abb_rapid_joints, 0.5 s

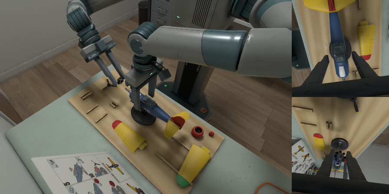R joints 63 43 -60 115 -84 66 152, 545 -48 928, -1 71 -71, -100 -2 0, 35. L joints 105 28 -107 111 -81 77 -9, 545 94 917, 0 1 -100, 100 1 0, 70. Torso joints 644. Base. Camera 833 349 1427, -47 -40 -79, -67 74 2
T_ROB_R: MoveAbsJ [62.9,42.8,-60.3,114.6,-84.3,66.4,152.3], vmax, fine, tool0;
T_ROB_R: g_MoveTo 34.8;
T_ROB_L: MoveAbsJ [105.1,27.7,-106.8,110.9,-80.9,76.8,-9.1], vmax, fine, tool0;
T_ROB_L: g_MoveTo 69.7;
Set_torso [643.8];
Set_base [0.0,0.0,0.0];

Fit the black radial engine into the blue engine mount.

T_ROB_R: g_MoveTo 0.2;
T_ROB_L: MoveAbsJ [104.3,27.8,-107.2,111.4,-82.2,76.1,-8.6], vmax, fine, tool0;
T_ROB_L: g_MoveTo 27.3;
Set_base [0.1,0.0,0.0];
